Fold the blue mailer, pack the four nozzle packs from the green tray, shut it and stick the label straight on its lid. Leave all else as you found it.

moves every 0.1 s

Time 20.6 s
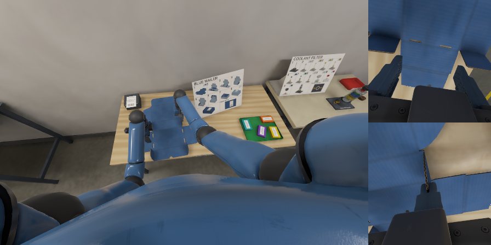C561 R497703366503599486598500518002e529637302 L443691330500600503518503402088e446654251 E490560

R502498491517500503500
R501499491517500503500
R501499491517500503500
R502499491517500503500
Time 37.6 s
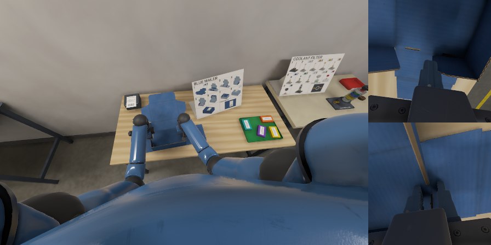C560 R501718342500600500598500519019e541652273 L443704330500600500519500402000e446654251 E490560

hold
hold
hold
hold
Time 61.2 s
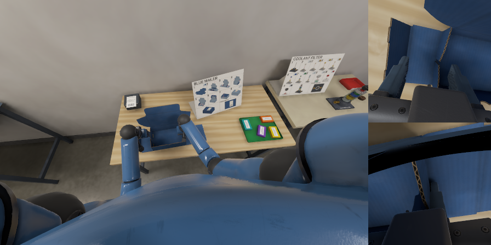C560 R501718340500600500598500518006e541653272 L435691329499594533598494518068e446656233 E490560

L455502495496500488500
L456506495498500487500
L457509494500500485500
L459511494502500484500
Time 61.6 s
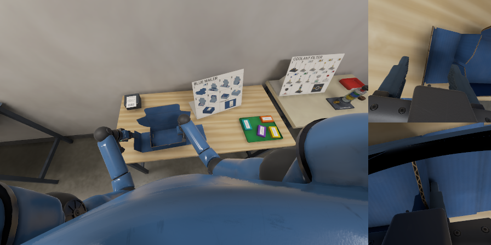C560 R501718340500600500598500518006e542653272 L416693326520593530595474518068e442655240 E490560

L460513494503500483500
L470522495503500483500
L488534498503499483500
L500531501502499487500
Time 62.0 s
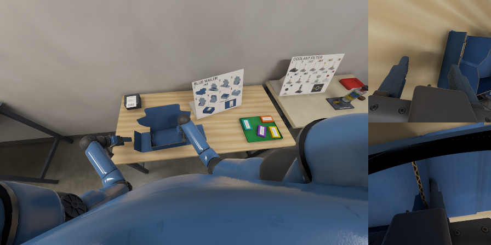C560 R502718340500600500598500518006e542653272 L404704324544582535584448516068e434654246 E490560

L501515501
L500503501500500500500
hold
hold
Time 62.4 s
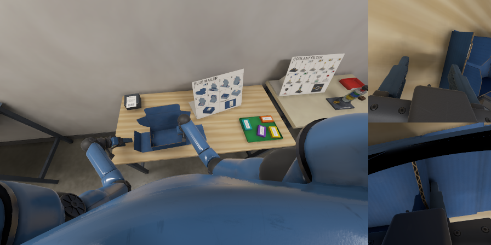C560 R501718340500600500598500518006e541653272 L404707324548580536581444516068e432653247 E490560

hold
L516502504501500493500
L531504507502500487500
L533502507503500486500
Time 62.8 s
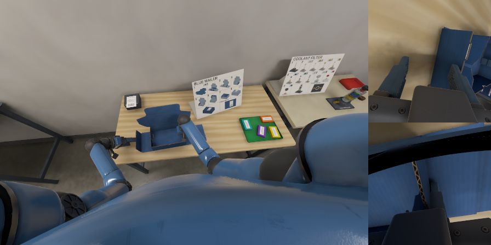C560 R502718340500600500598500518006e542653272 L413708326558572538574434514068e433654247 E490560

L529498507503500486500
L525498506502500486500
L523498505502500487500
L522497505503500488500
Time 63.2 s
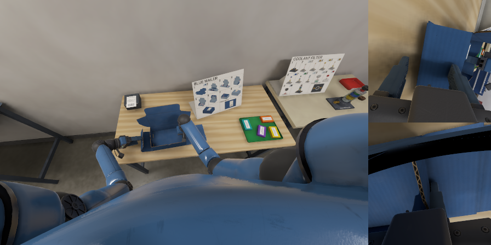C560 R502718340500600500598500518006e542653272 L424707328571558540558420512068e434654247 E490560

L522496505502500489500
L521493505
L519490504
L519487504499500505500
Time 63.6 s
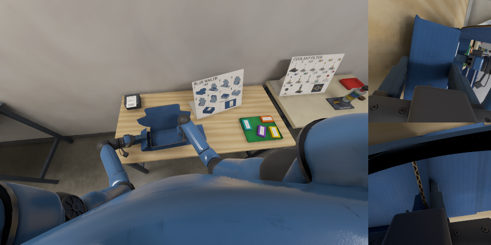C560 R502718340500600500598500518006e542653272 L432704329575552541553416511069e437654245 E490560

L519486505498500511500
L521488505497500517500
L522490505496500520500
L521494505496500521500
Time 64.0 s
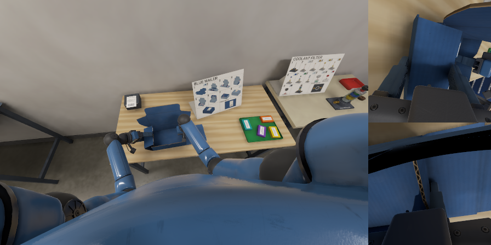C560 R501718340500600500598500518006e542653272 L441698331557573537574435515069e443655239 E490560

L519499505496500522500
L517504505496500522500
L514508504496500523500
L510511504497500524500
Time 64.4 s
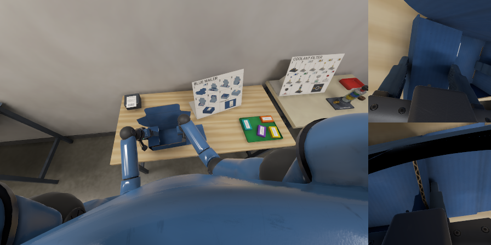C560 R501718340500600500598500518006e542653272 L448700333527591532592466518068e446656236 E490560

L506510504499499523500
L503506504500499514500
hold
hold
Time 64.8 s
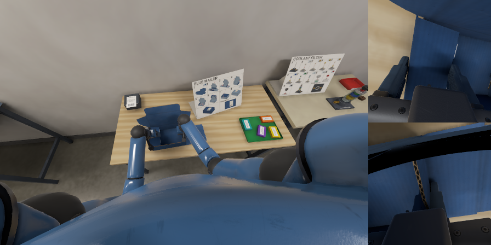C560 R501718340500600500598500518006e541653272 L449702333510594532597483519068e446656235 E490560

hold
hold
L496509502503500506464
L492516503507499513500
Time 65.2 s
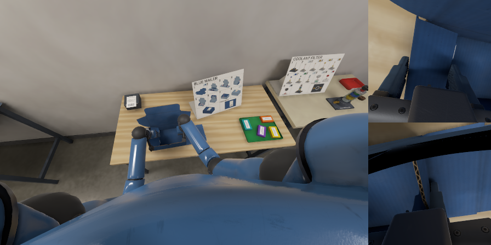C560 R501718340500600500598500518006e542653272 L448704334504593535598488519068e447656234 E490560

L492516503509499515500
L490518505510499515500
L487522508509497516500
L485526511509495517500
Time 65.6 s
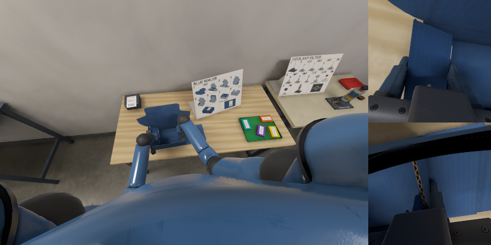C560 R500718343500600500598500518006e540653275 L447704336496586551599496513067e445655229 E490560

R498503505 L498503505499500499510
L498504505499500501500
R499503504
L498504504500499503500
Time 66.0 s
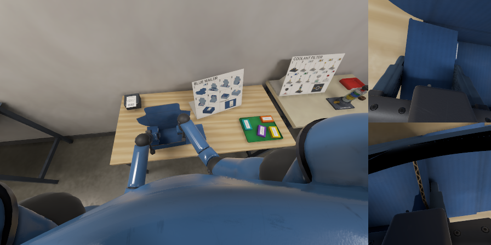C561 R501717341500600500598500518006e541653272 L448704335498586550599495513077e447655226 E490560

L500502500500499503489
L501501500500499502517
hold
hold
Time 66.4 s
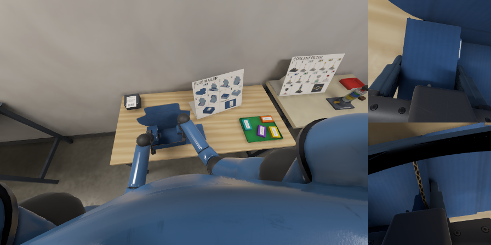C560 R501718341500600500598500518006e541653273 L448705335496586550599497514091e446655226 E490560

hold
L500500500499500499500
R500505499 L500494499497499490500
R500508499 L501485497494497478500
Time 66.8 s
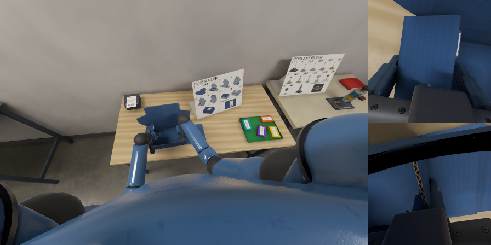C560 R501718341500600500598500518006e541652273 L448704335501587548598490514094e446655227 E490560

R500509499 L501482498492499471500
L500485500493502470500
L497488502495504470500
L495489501497505470500
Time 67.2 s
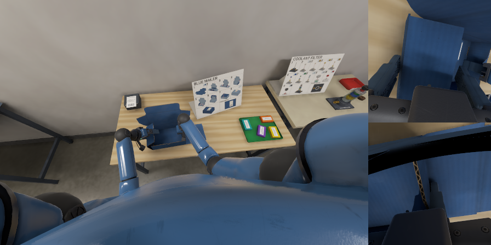C560 R501718342500600500598500518006e541652273 L447697334541582539585450516094e446656235 E490560

L495491501500504473500
L496495501502502479500
L496500501503501484500
L496504500502500487500
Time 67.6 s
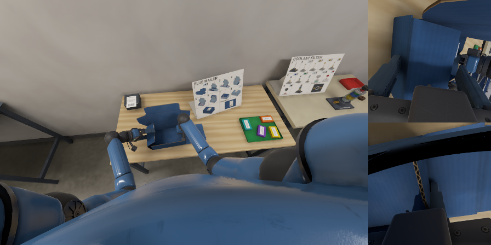C560 R501718342500600500598500518006e541652273 L445694334570560539562422511094e442655241 E490560

L498505501501500492500
hold
hold
hold
hold
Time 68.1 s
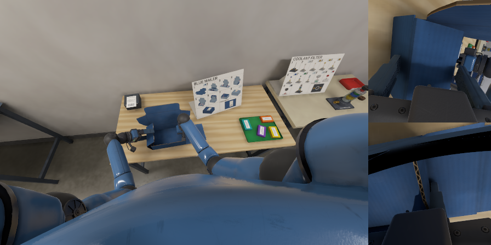C560 R501718342500600500598500518006e541652273 L444695334572557539558419510094e441655242 E490560

L497499501501499491500
L495498501502499484500
L496499502502500489500
hold
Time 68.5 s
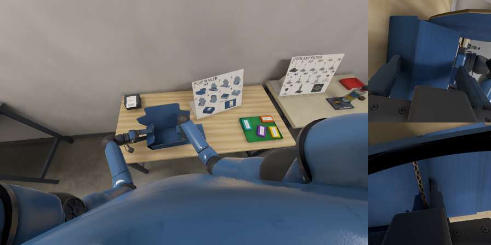C560 R501718342500600500598500518006e541652273 L443695334580545541545411508094e439655244 E490560

hold
hold
L500500501499500500466
hold
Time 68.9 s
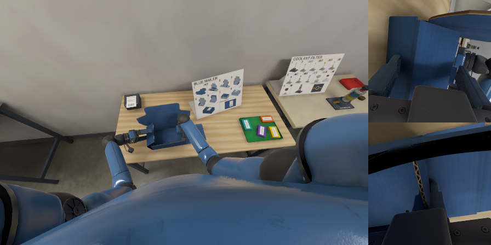C560 R501718342500600500598500518006e541652273 L443694334580545541546411508094e439655244 E490560

hold
hold
hold
hold
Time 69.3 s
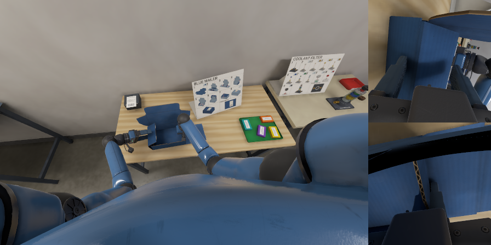C560 R501718342500600500598500518006e541652273 L443694334580545541546411509074e439655244 E490560

hold
hold
L503504502499500507500
L508508503496500520500
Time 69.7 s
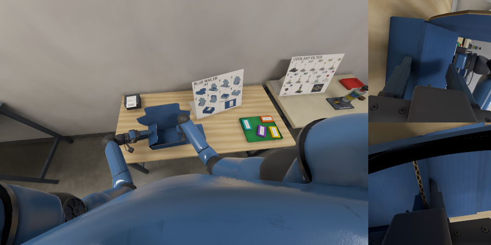C560 R501718342500600500598500518006e541652273 L443695334578549540550414509060e440655244 E490560

L510510503495500528500
L508510502495500530500
L506510502494500530500
L504509503494500530500
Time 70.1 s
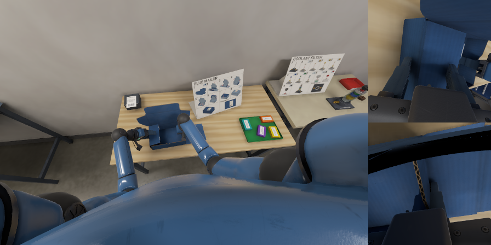C560 R501718342500600500598500518006e540652273 L447699335548581535582445515060e444655239 E490560

L503509503496499528500
L502510503498499527500
L501507503500499521500
L500503503500500510500
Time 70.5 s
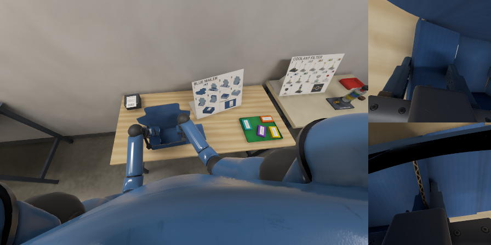C560 R501718342500600500598500518006e541652273 L448702335512594532597481518060e446655238 E490560

hold
hold
hold
L500502501500500500472
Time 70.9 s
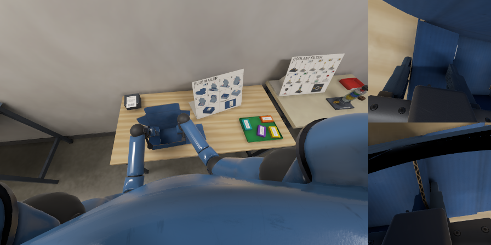C560 R501718342500600500598500518006e541652273 L448702335511594532597483518060e446655238 E490560

L497502501501499503500
L493503501503499506500
L493504502505499509500
L496505504506499510500
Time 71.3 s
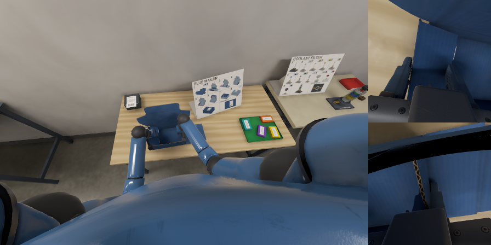C560 R501718342500600500598500518006e541652273 L446703336503593536598490518052e446656235 E490560

L496509506507499512500
L496511507509499512500
L496514508510500511500
L496516509510500510500
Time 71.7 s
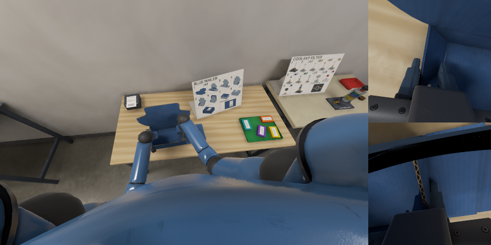C560 R501718342500600500598500518006e541652273 L444706337489588547598502518032e446656230 E490560

L497514509510501508500
L497512508509501506500
L498511507506500503500
hold
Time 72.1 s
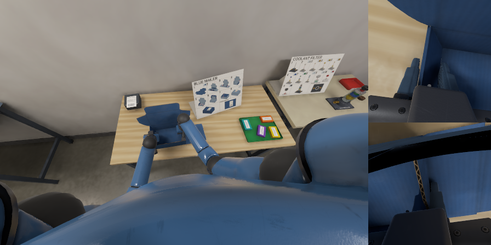C560 R501718342500600500598500518006e540652274 L443710341481578559598510518034e446655228 E490560

hold
hold
hold
L497504502499499501490
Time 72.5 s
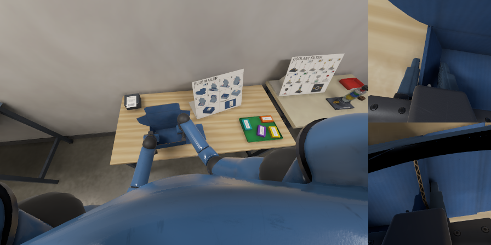C560 R501718342500600500598500518006e541652274 L443711341481578560598510518034e446655227 E490560

L495503502499499501490
L494502501500499501490
L494502501500500501490
L495501502500499502490
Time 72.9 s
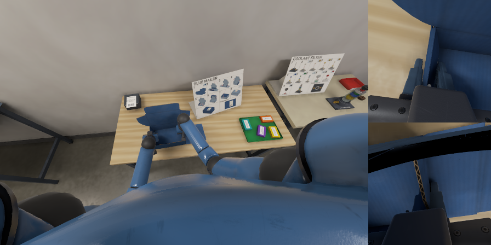C560 R500718342500600500598500518006e540652273 L442711340482578559598509517023e446655227 E490560

L496501502500499502490
L497500502500499502490
L498501502500499502490
L498501502500499502491
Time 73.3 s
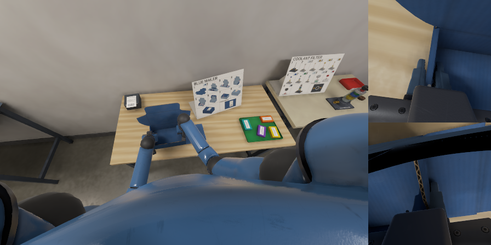C560 R501718342499600500598501518006e541652273 L442710340483579559598508517017e446655226 E490560

L498502502500498503492
L498502502500498504492
L498502502500499504492
hold
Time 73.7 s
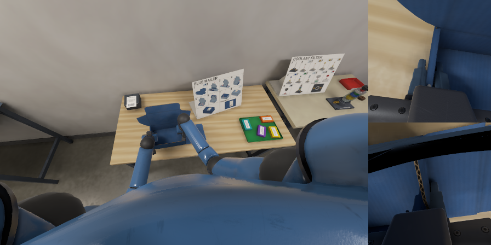C560 R501718342500600500598500518006e541652273 L442711340483579560598508517015e446655226 E490560

hold
L499501502
L499503502500499503507
L499507502
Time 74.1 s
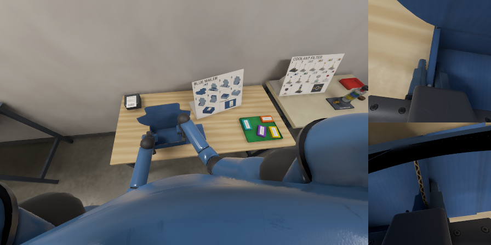C560 R501718342500600500598500518006e541652273 L442711340483579560598508517015e446655226 E490560

L499511502
L499516502
L499520502
L499522501499499503507
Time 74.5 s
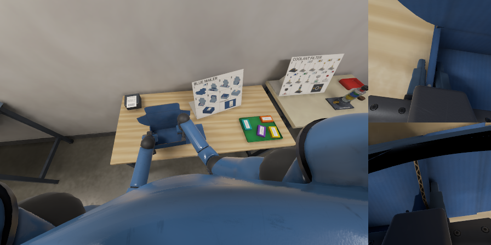C560 R501718343500600500598500518006e540652275 L441712341483578560598509517016e446655228 E490560

L499523501499499502507
L499521502501499502507
hold
hold
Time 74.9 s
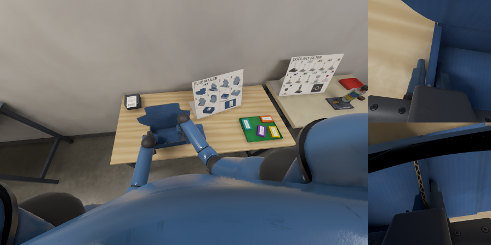C560 R501718343500600500598500518006e540652275 L441713341482580557598509517017e446656229 E490560

L499518503503499502513
hold
hold
L499513501501498501500
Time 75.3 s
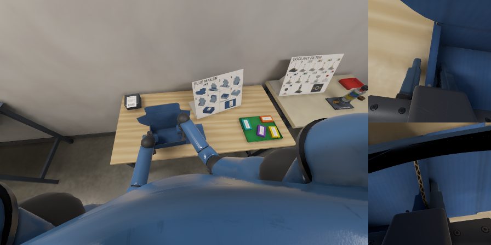C560 R501718343500600500598500518006e540652275 L441713341483580557598509516030e446656229 E490560

L500507499498497499500
L501499497496497498500
L502491496495498497500
L502486495494499496500
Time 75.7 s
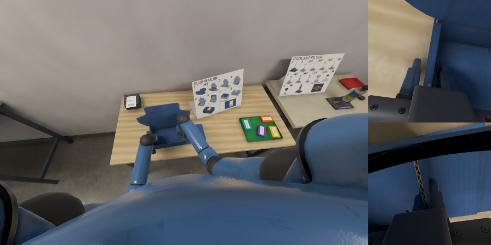C560 R501717342500600500598500518006e541652273 L442713338485586550598507517030e446655230 E490560

L501486493491499495500
L502487493489499495500
L503487493489499495500
L502492496492500496500
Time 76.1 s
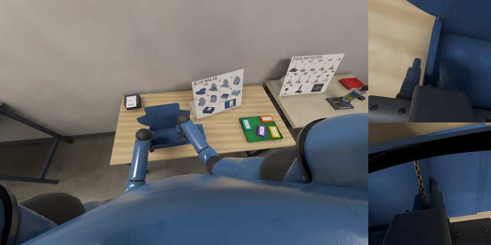C560 R501718342500600500598500518006e541652273 L443706334491593537598502518030e447656234 E490560

L500497499
hold
L500501501
hold
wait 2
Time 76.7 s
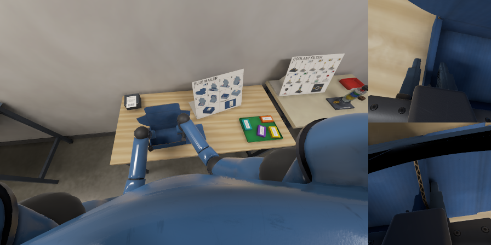C560 R501718342500600500598500518006e541652273 L443705333494594532598500518030e446656235 E490560

L500502501
hold
hold
R501509499499500500510 L500501502499500500470
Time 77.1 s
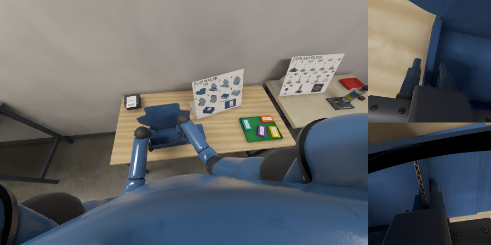C560 R501718342500600500598500518006e541652273 L443705333494594532598500518030e446656235 E490560

R501509499499500500506
hold
hold
hold
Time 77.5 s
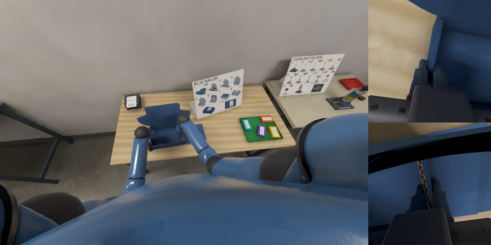C560 R501718342500600500598500518015e541652273 L444705333494595532598500518012e447656236 E490560

hold
R502508499
R503493500 L501502501
R503472501 L501504501
